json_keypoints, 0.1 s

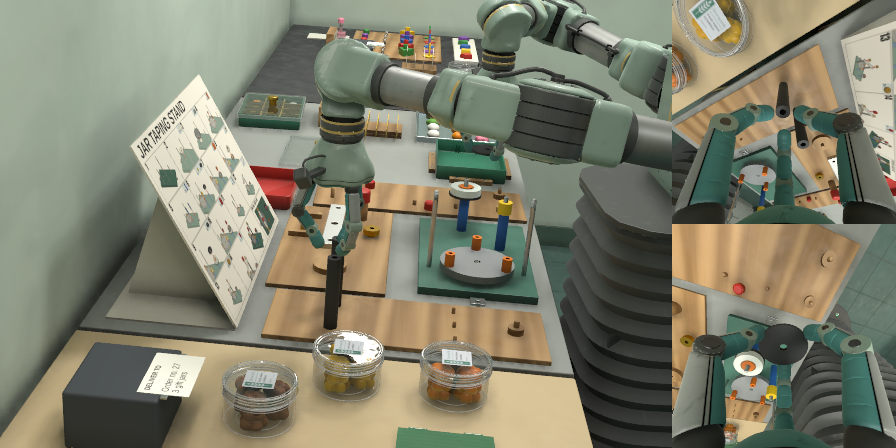R 345 -307 925, 0 0 -100, -96 28 0, 50, tips 0 -32 147, 29 17 146, -29 17 146. L 626 168 924, 0 0 -100, 100 -5 0, 28, tips 0 22 146, 19 -11 146, -19 -11 146. Base. Camera 651 1430 1462, -2 -93 -38, -100 0 6
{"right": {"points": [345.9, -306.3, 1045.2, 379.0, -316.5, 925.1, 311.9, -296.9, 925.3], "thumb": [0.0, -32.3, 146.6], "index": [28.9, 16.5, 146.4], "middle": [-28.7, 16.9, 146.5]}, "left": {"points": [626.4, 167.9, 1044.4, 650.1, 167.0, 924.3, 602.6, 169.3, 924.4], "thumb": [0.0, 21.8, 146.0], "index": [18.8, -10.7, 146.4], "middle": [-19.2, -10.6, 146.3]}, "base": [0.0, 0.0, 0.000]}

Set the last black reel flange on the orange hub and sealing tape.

{"right": {"points": [372.5, -251.5, 1040.8, 399.7, -258.7, 920.9, 346.2, -244.6, 920.7], "thumb": [0.0, -21.8, 143.1], "index": [14.9, 8.9, 141.8], "middle": [-14.8, 8.2, 141.1]}, "left": {"points": [626.3, 167.7, 1044.5, 650.1, 166.8, 924.5, 602.4, 169.0, 924.5], "thumb": [0.0, 21.9, 146.0], "index": [19.0, -10.7, 146.4], "middle": [-19.3, -10.6, 146.3]}}
